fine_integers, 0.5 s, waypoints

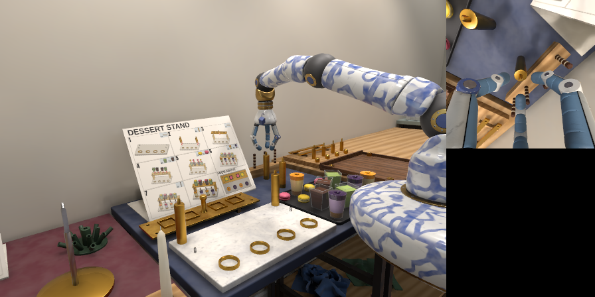R 691 -91 136, -1 0 -100, 99 11 -1, 38, tips 0 -27 146, 24 13 147, -23 13 146. Base. Camera -152 753 399, 78 -58 -22, -61 -79 -4
69067,-9054,13601,-20895,-23410,122,3802,0,-2695,14612,2361,1341,14653,-2337,1337,14646,0,0,0

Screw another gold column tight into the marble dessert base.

69096,-8977,10023,-20905,-23417,-13,3804,0,-2702,14610,2367,1350,14648,-2346,1339,14640,21,-9,0
